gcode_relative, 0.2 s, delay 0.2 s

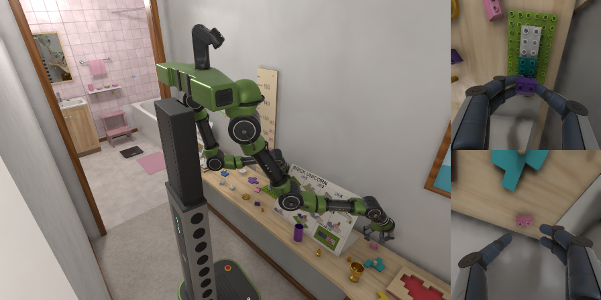R 598 -546 925, 19 16 -97, -63 78 1, 44, tips 0 -31 146, 12 30 147, -12 30 147. L 496 9 939, -5 2 -100, 99 13 -4, 26, tips 0 21 144, 12 -21 146, -12 -22 146. Base. Camera -403 -953 1893, 42 77 -47, 86 -50 -5

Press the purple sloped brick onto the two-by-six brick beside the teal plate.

T1 G91 G1 X0.0 Y0.0 Z0.0 A0.0 B0.0 C0.0 S43.9
T2 G91 G1 X-0.9 Y-0.4 Z-5.8 A0.0 B-0.3 C0.0 S10.7
